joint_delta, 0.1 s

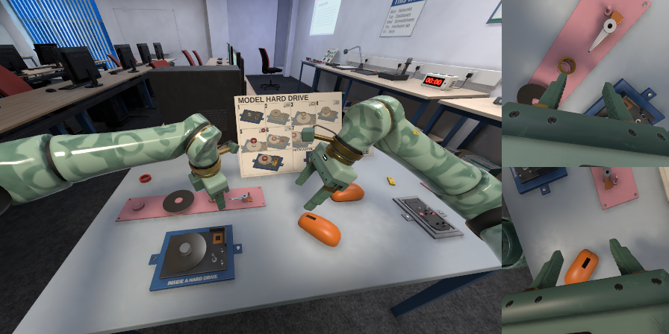R joints 70 59 -36 121 -124 117 -61, 477 -232 118, 10 40 -91, 97 -23 0, 75. L joints 113 10 -97 85 -119 96 -25, 568 -10 68, 15 -6 -99, -94 -33 -12, 58. Torso joints 183. Base. Camera 223 -22 428, 77 -20 -61, -26 -97 0

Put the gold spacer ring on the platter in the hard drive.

L516462476440529520380500
